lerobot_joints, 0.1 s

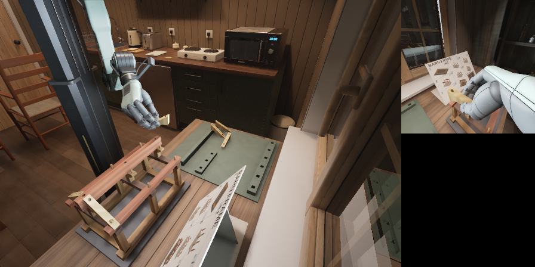R joints 55 -10 134 -7 -73 52, 358 -377 239, 53 -14 -84, -13 -99 8, 12, tips 20 39 149, 31 70 150, 9 70 150, -14 45 71. Torso joints 776. Base. Camera 533 -960 594, -1 82 -57, 100 1 -2
{"j1.pos": 55.0, "j2.pos": -9.9, "j3.pos": 133.7, "j4.pos": -7.3, "j5.pos": -72.7, "j6.pos": 51.5, "grip.pos": 11, "thumb_x.pos": 19.6, "thumb_y.pos": 38.6, "thumb_z.pos": 148.6, "index_x.pos": 31.0, "index_y.pos": 69.9, "index_z.pos": 149.9, "middle_x.pos": 9.1, "middle_y.pos": 69.9, "middle_z.pos": 150.0, "ring_x.pos": -13.6, "ring_y.pos": 45.5, "ring_z.pos": 71.0, "t1.pos": 776.1, "forward.pos": 0.0, "left.pos": 0.0, "turn_left.pos": 0.0}

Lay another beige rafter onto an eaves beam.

{"j1.pos": 61.2, "j2.pos": -8.9, "j3.pos": 133.1, "j4.pos": -7.8, "j5.pos": -71.8, "j6.pos": 54.1, "grip.pos": 0, "thumb_x.pos": 21.6, "thumb_y.pos": 61.2, "thumb_z.pos": 141.4, "index_x.pos": 28.8, "index_y.pos": 58.7, "index_z.pos": 145.9, "middle_x.pos": 7.8, "middle_y.pos": 58.2, "middle_z.pos": 144.9, "ring_x.pos": -13.6, "ring_y.pos": 45.4, "ring_z.pos": 71.1, "t1.pos": 776.1, "forward.pos": -0.1, "left.pos": 0.0, "turn_left.pos": 0.0}
